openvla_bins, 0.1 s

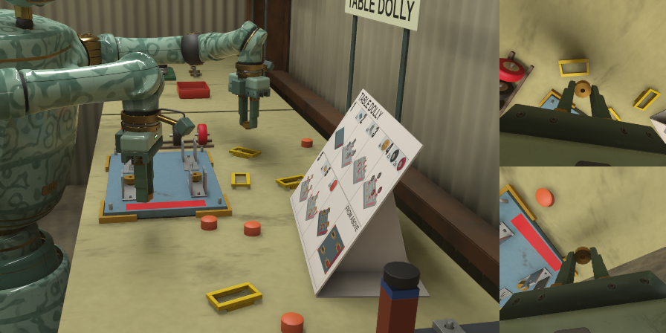R -192 46 1091, -1 95 33, -10 32 -94, 28. L -3 -115 1535, -1 95 32, 65 26 -72, 28. Base. Camera 495, 2 -94 -33

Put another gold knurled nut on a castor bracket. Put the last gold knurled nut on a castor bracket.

125 123 130 128 100 118 0 118 128 116 129 100 118 0 128 128 128
